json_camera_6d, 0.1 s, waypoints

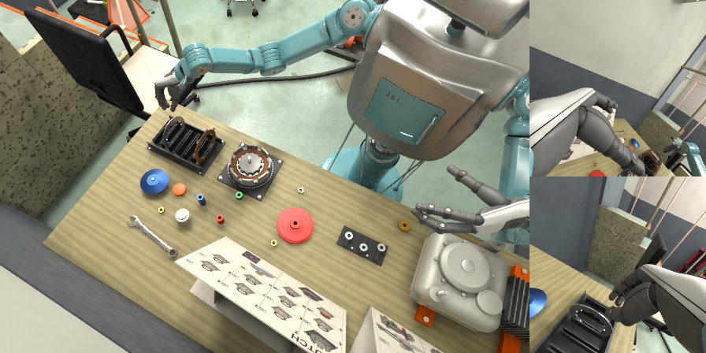R -316 -231 1011, -15 68 72, -88 -42 21, 12, tips 15 34 124, 23 60 126, 6 60 125. L 317 24 559, -70 -48 53, 70 -60 37, 96, tips 15 12 123, 21 -106 124, 4 -106 125. Base. Camera 977, -1 -44 -90
{"right": {"position": [-0.316, -0.231, 1.011], "rotation": [-0.444, 0.609, -0.658, -0.884, -0.417, 0.211], "gripper": 0.012, "thumb": [0.015, 0.034, 0.124], "index": [0.023, 0.060, 0.126], "middle": [0.006, 0.060, 0.125]}, "left": {"position": [0.317, 0.024, 0.559], "rotation": [-0.140, -0.635, -0.759, 0.704, -0.603, 0.375], "gripper": 0.096, "thumb": [0.015, 0.012, 0.123], "index": [0.021, -0.106, 0.124], "middle": [0.004, -0.106, 0.125]}, "base": [0.000, 0.000, 0.000]}

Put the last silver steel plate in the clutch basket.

{"right": {"position": [-0.316, -0.224, 1.020], "rotation": [-0.456, 0.603, -0.654, -0.878, -0.423, 0.222], "gripper": 0.011, "thumb": [0.015, 0.034, 0.125], "index": [0.023, 0.060, 0.126], "middle": [0.006, 0.060, 0.125]}, "left": {"position": [0.317, 0.024, 0.559], "rotation": [-0.140, -0.635, -0.759, 0.704, -0.603, 0.375], "gripper": 0.096, "thumb": [0.015, 0.012, 0.123], "index": [0.021, -0.106, 0.124], "middle": [0.004, -0.106, 0.125]}, "base": [0.000, 0.000, 0.000]}
